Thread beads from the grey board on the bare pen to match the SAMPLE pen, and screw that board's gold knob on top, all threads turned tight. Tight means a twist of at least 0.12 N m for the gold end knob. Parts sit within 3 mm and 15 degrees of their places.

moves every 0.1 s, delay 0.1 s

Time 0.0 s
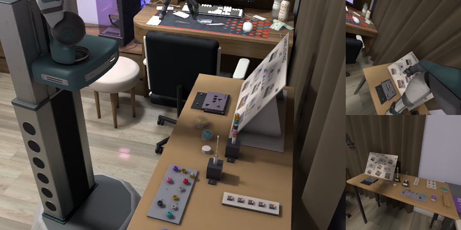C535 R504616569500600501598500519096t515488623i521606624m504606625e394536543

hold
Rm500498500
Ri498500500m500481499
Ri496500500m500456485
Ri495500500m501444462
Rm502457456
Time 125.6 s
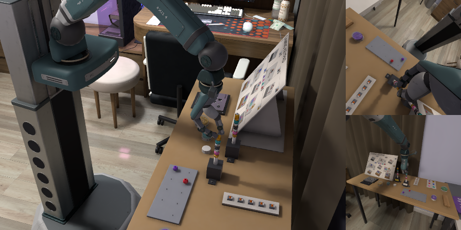C535 R532662458555580476427560532006t509534624i522550623m507560625e462562510

Rt501498500
Ri500503501m500499500
Rm500498500
R501500500500496500500
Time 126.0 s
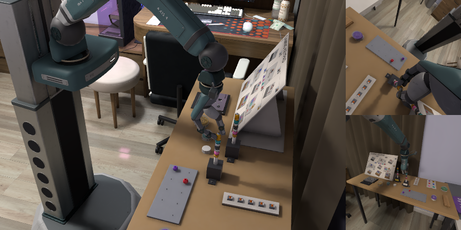C535 R533663458555580476427560532013t510531624i522555623m507564625e462562510

R500500498500479500500
R499500495500461500500
R500499493500453500500
R501500494500451500500
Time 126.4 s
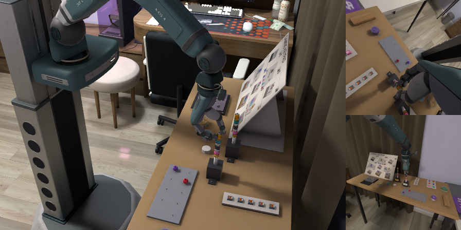C535 R533663458560580500420560500013t510531624i522555623m507562625e462562509

R502500495500451500500t502500500i501503501
R503500495500451500500t503500500i501505501m499500500
R504500495500451499500t503500500i501506501
R505500497500451499500t503500500
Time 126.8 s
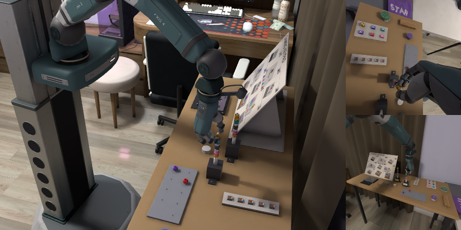C535 R533663457544580541441560446014t512531624i523558624m507562625e462565505

R506500498500451499500i500503501
R506500499500451500500
R505500500500451500500
R505500500500454499500
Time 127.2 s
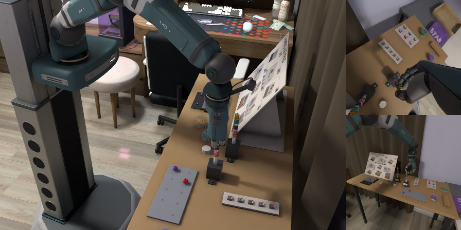C535 R534663457505580560493560421016t514531624i523562625m506562625e465571502

R503500501500471499500
R501500501500490500500
hold
hold
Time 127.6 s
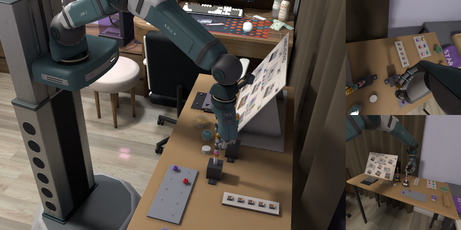C535 R535663457484580558521560423016t515531624i523562625m506563625e467575501

Rt501504500i501495500m500496500
hold
Ri500495500m500496500
Rt500499500i500494500m500501500
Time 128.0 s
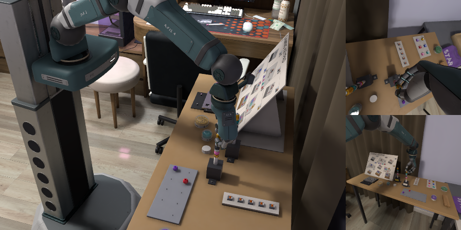C535 R535663457484580558521560423012t515533624i524559626m506560625e467575501

Ri500494500
Ri500494500
Rt500505499i499498499m500498499
Rt501511497i498497497m500495498
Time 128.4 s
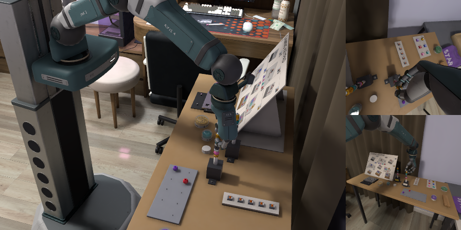C535 R535663457484580558521560423011t515531624i525553626m506561625e467575501

Rt501511497m500494498
Rt501511497i499496498
Rt501512496i499495498m500493497
Rt501514495i499494498m499492497
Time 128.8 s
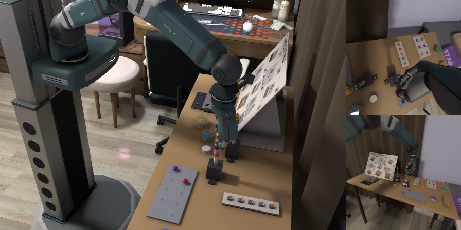C535 R535663457484580558521560423008t515534624i524554624m506560625e467575501

Rt501515495
hold
R500501500500503500500t501515495i498495498m500491496
R497501500500521500500t502517494
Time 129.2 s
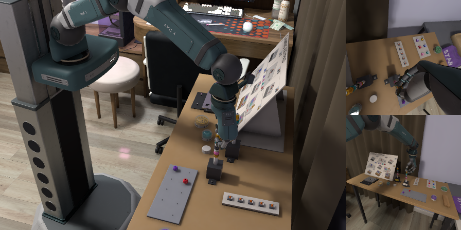C535 R535663457485580558521560423006t515535624i524552624m505560625e467575501

R495501500500540500500t502519493i498494498m500490496
R494501500500548500500t502520492m500489495
R494501501500549500500i499493497m500489496
R494501503501549500500
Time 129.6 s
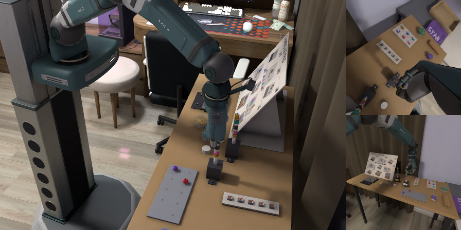C535 R534663457514580558482560422006t513535624i523550624m506560625e465570502

R494501504501549501500t506521492i499496498
R495502505501550501500
R496502506501550500500t505520493
R497503508501549500500t503519493i500498500m499487495
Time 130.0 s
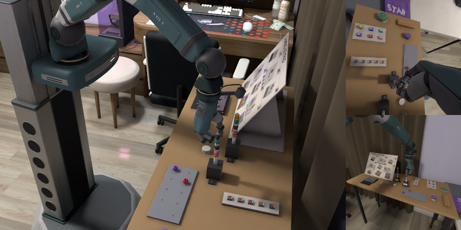C535 R533662457553580529430560461000t515538623i522547622m507560625e462565505

R499502508501549501500t501513495i500497499m499490496
R501502508501549501500t501508498i500498500m499493498
R503502508500546500500t500503500i500501501m499496499
R503502506500529500500t500501500i500502501m499497499
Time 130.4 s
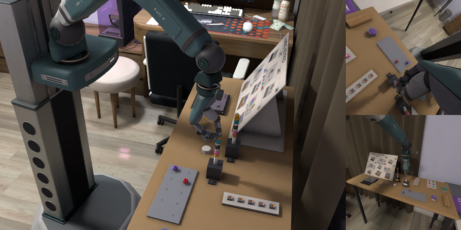C535 R532662457559580486422560519000t516540623i523549624m507557625e461562509

R503502503t500503499
Rt500504498i500500499
R503502501500500500500t499506498i500499499m500497499
Ri499498499m500496498
Rt500507498
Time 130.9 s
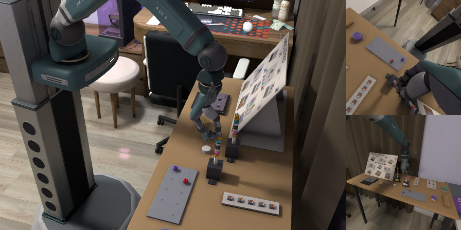C535 R532662458555580476427560532000t517539623i523550624m506558625e462562510

Rt499503499i500502500m500498499
Rt499496500i501508501m500502500
Rt498492501i501512501m500505501
Rt498491501m500505501
Rt497492501i500506501m500504501
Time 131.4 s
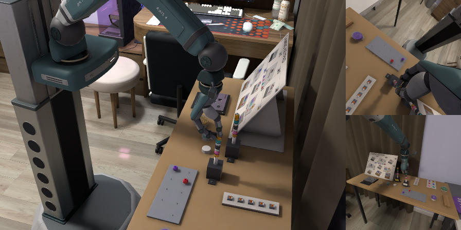C535 R533663458555580476427560532010t517535624i524559625m507561625e462562510

R500500500500496500500t498495501
R499499497500479500500t499499500
R500499495500461500500t500501500
R500500494500453500500
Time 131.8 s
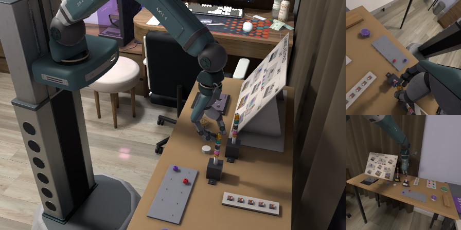C535 R533663458558580484423560521019t515529624i524563626m507563625e462562510

R501500494500451500500
R503500494500450499500
R503500495500451499500
R504500496500451500500
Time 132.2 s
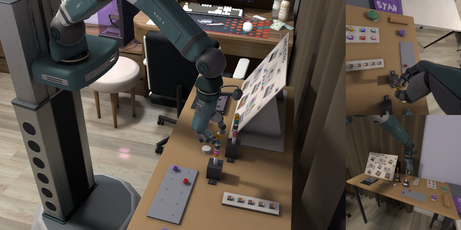C535 R533663457551580532432560458018t515530624i524563626m507563625e462564506

R504500497500451500500
R505500498500451499500
R505500499500451499500
R505500500500451500500
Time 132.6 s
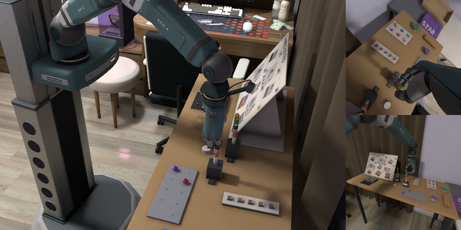C535 R534663457521580556472560425018t515530624i524563626m507563625e464569503

R506500500500454500500
R503500500500472500500
R501500501500490500500
hold
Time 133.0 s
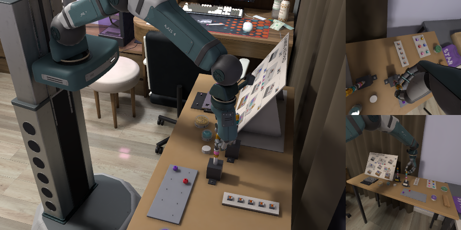C535 R534663457484580558520560423018t515530624i524563626m507563625e467575501

R500500500
hold
hold
R500500501t500504500i500495500m500495500
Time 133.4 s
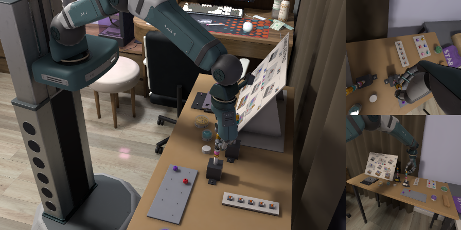C535 R534663457484580558521560423018t515530624i524563626m507563625e468575501

Rt500505500
Ri500494500m500495500
Rt500499500i500499500m500495500
Rt501506498i499496499m500497499
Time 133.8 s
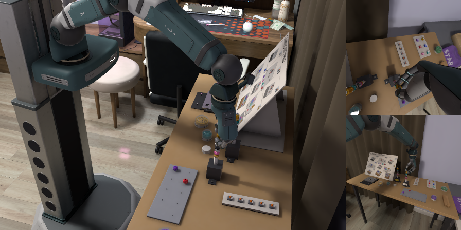C535 R535663457484580558521560423012t515532625i524559626m507559626e468575501

Rt502515495i499493497m499494497
Rt502523492i498489496m499491495
R500500500500504500500t501516495i499493497m499494496
R498500500500521500500i498492497
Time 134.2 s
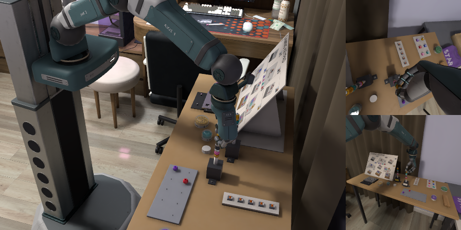C535 R535663457485580558520560423007t515535624i524557625m506556624e467575501

R495500500500539500500t502515495
R493500500500547500500t503516494m500495497
R493501501500549500500t504518494i498491497m500493497
R495501502500549500500m500492497
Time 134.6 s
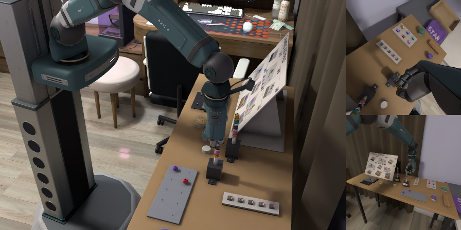C535 R534663457519580557475560424006t513536624i524556625m506557624e465570502

R496501503500549500500t505520493i498491497m500490496
R496501504501549500500
R498501505501550500500t507521492
R499501506501550500500t508521492i498494497m499490496
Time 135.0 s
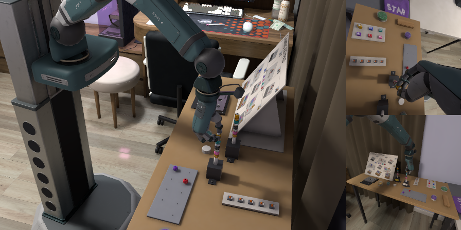C535 R533663457553580529430560461005t510536624i523554625m507558624e461564506

R501501506501549500500
R502502505501549501500
R503502505500546501500t508520492i499493497
R503502503500528500500
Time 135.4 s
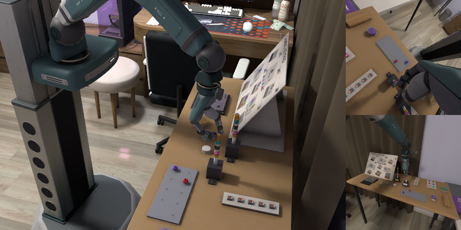C535 R532662458558580486422560519004t509536623i523553624m507558625e461562509

R502502500500510500500
hold
hold
Rt506514495i499495498m499493496
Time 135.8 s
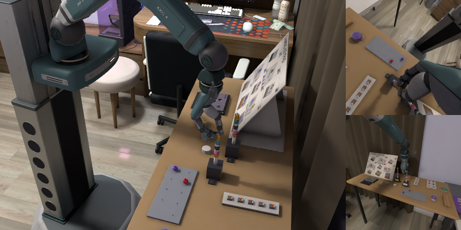C535 R532662459555580476427560532003t509537623i524553624m506557625e462562510

Rt502505499i499498500m500497499
Rt500499500i500501500m500501500
Rt500497500i500504500m500504500
Rt501497500i500504500m500505501
Ri500504500m500505501
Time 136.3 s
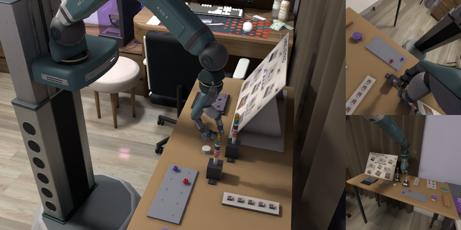C535 R533663458555580476427560532006t509535623i524554624m506557624e462562510

R501501500
Rm501506502
R501501499500496500500
R500501497500479500500m501507502
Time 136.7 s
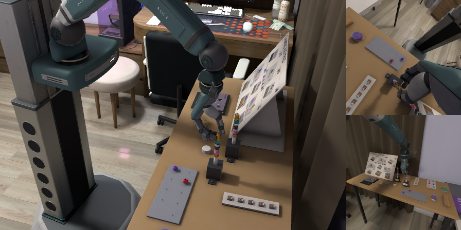C535 R533663458555580476426560532011t510533623i524558624m506558624e462562510

R500501495500460500500m500507502
R501501494500451500500m500508503
R502501493500450500500i500501500m500503501
R502500494500451499500t502499501i500502501m500498500
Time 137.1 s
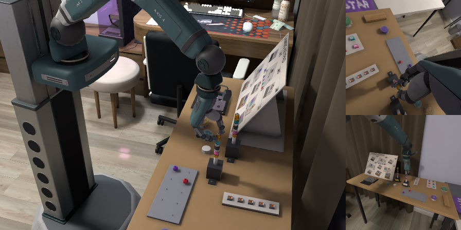C535 R533663458559580511421560486014t510533623i524558624m507566626e461563508

R502500495500451499500t504499501i500503501
R504499496500451499500t504499501i500503501
R505500497500451500500
R506500497500451500500t502499500
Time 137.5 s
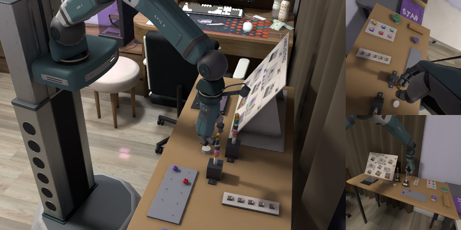C535 R533663457536580548452560436016t513532624i524561625m507563626e462566504

R506500498500451499500i500501500
R505500500500451499500
R505500501500454500500
R503500501500471500500
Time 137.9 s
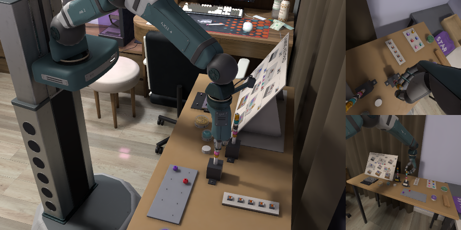C535 R534663457494580560507560421017t515531624i524562625m507563626e466573501

R501500500
hold
hold
Rt500504500i500496500m500494499
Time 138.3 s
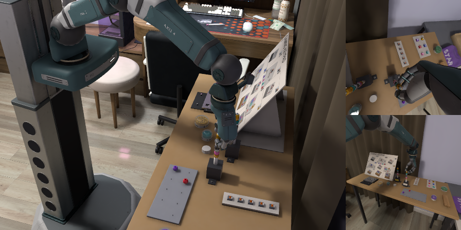C535 R534663457484580558521560423017t515531624i524562625m507563626e467575501

hold
R500500500t500504500i500496500m500495500
Rt500499500i500496500m500501500
Ri500496500
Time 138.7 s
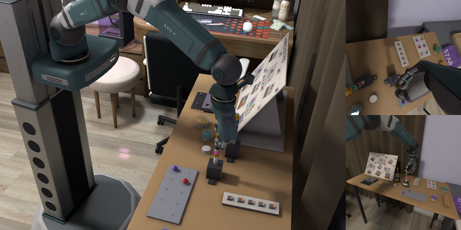C535 R534663457485580558521560423012t515532625i524559625m507560626e467575501

Ri500495500
Ri500495500
Ri500495500
Rt501508498i499498499m499497499
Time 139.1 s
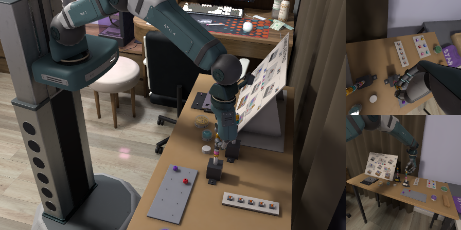C535 R534663457485580558521560423013t515530625i524555626m507561625e467575501

Rt501513497i499497498m499495498
hold
Rt502512497i499495498m500495498
Rt502513496i498494498m500493497
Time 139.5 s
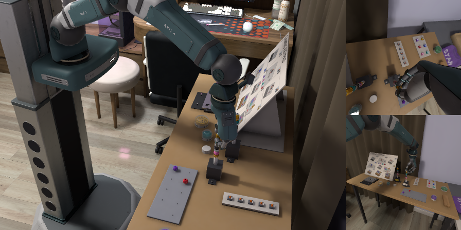C535 R534663457485580558521560423008t514533624i524553625m506560625e467575501

Rt502515495i498493497m500492496
Rt502516495m500491497
Rt503518494i498492497m500491497
R500501500500503500500t503520493i498493497m500491496
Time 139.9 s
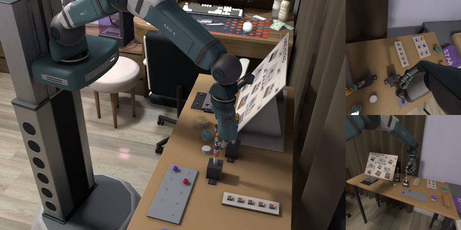C535 R534663457485580558521560423006t514534624i523551624m506559624e467575501

R498501500500520500500t503521492m499490496
R495501500500539500500t503522492i498493497
R493501501500548500500
R493502503501550500500
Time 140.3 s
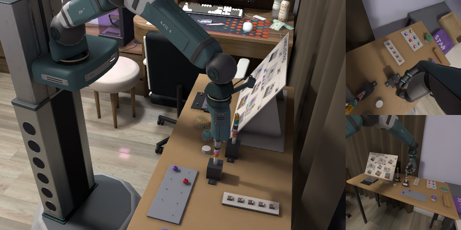C535 R534662457508580559490560420005t513534624i523549624m506559625e465572501

R494502504501550500500i499496499m500488495
R494502505501549501500t505520493i499496499m500490496
R495503506501550501500
R497503507501550501500t504517494i500500499m499491496
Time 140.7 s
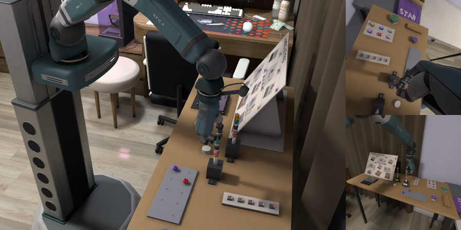C535 R533662457547580538439560449002t513535624i522546623m507559625e462565505

R498503508501549501500
R500503508501549501500t504518494i500500499m499490496
R501503508500550500500t504515494i500500501m499491496
R502503507500546500500t503512496i500501501m499492497
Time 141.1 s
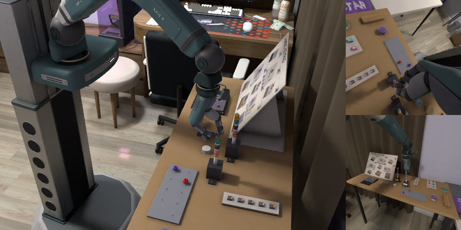C535 R532662458560580503420560497002t514536624i522546622m507560625e461562508

R502503505500529501500t501509497
Rt501510496i500498499m499492497
R503502501500502500500t500507498i501500500m499495498
hold
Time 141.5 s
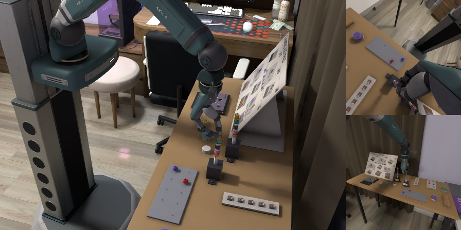C535 R532662458555580476427560532000t516538623i522548623m507558625e462562510

Rt500509497i500499500m499494498
Rt500507498m499495499
Rt500502500i500499500m500498500
Rt500499500i500501500m500501500
Rt500497500i500504500m500504500
Rt500496500i501506501m500505500
Rt499496500i500504500
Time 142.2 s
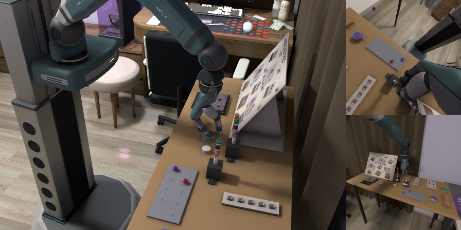C535 R532662458555580476427560532002t516537624i523548624m507559625e462562510

hold
hold
R499500500500496500500
R499500498500479500500m500498500
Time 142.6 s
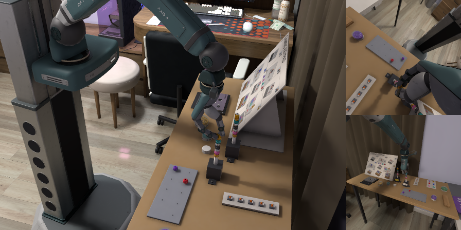C535 R533663458555580476427560532010t516533624i523553624m507563625e462562510

R499500495500461500500
R500500494500453500500
R501500494500451500500
R502500495500451500500
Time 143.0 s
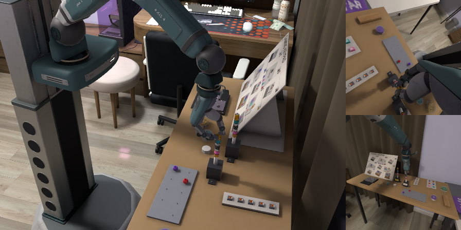C535 R533663458560580505420560493010t516533624i523553624m507562625e461563508

R503500495500451500500
R504500495500451499500
R505500496499451499500
R505500498500451499500i500502500
